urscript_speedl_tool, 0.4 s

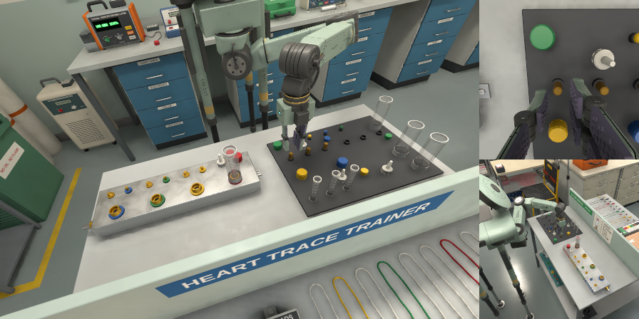R 108 447 489, 0 100 0, 97 0 26, 24. Base. Camera 521, -8 71 70, 99 11 0

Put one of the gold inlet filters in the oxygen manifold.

speedl(in_tool([-0.002, -0.006, 0.039, 0.00, 0.00, 0.00]), a=5)
rq_move(205)
set_base([0.000, 0.000, 0.000])
